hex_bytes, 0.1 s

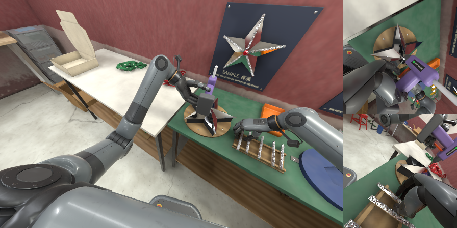R 344 494 285, 0 100 0, -86 0 50, 19, tips 17 29 123, 25 65 124, 6 65 124, -14 65 121. L 150 313 395, 92 -2 -38, -5 -100 -7, 39, tips 17 -23 123, 27 -88 125, 6 -67 125, -15 -70 121. Base. Camera 1344, 0 75 66, 100 0 0

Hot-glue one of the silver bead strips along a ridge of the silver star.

800800800800800800D2D7FF82A7FF8037E88048007D77FF8027E27FE8047FB805800800800BFE800800800800800800800800800800800800800800800
